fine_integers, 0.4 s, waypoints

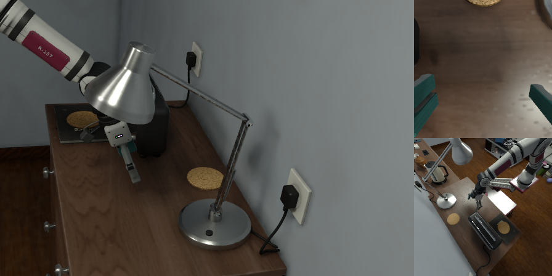R 174 -677 50, -2 -37 -93, -100 4 1, 120. Camera -944 -409 806, 81 -33 -49, -30 -94 13
17362,-67749,4986,19686,-20461,3654,11998

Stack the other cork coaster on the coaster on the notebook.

14506,-77015,4603,17022,-20789,5020,12000
